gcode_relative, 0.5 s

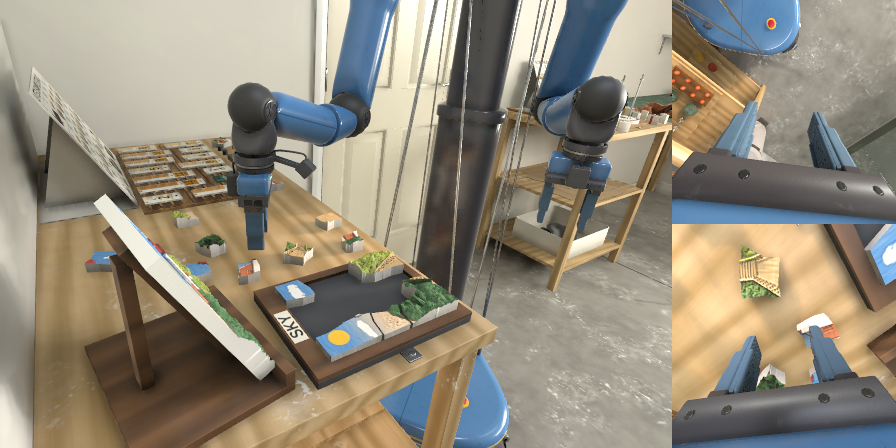R 504 -263 60, 0 1 -100, 88 47 0, 57. L 219 235 91, 0 0 -100, 0 100 0, 60. Base. Camera 1062 122 416, -83 -35 -44, -41 91 5

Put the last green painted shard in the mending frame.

T1 G91 G1 X8.3 Y-95.3 Z-1.1 A0.4 B0.3 C-38.3 S57.1
